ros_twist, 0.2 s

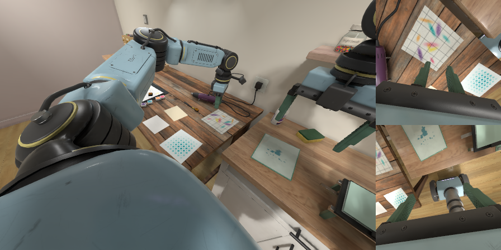R 414 76 288, 0 0 -100, 0 -100 0, 110. L 513 424 133, 0 -1 -100, -88 -48 1, 36. Camera 69 68 492, 42 60 -68, 82 -58 0

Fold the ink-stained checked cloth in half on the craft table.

right_twist: {linear: {x: 0.000, y: 0.000, z: 0.000}, angular: {x: 0.00, y: 0.00, z: 0.00}}
right_gripper: {position: 0.110}
left_twist: {linear: {x: 0.087, y: -0.017, z: -0.136}, angular: {x: -0.02, y: -0.01, z: -0.92}}
left_gripper: {position: 0.036}
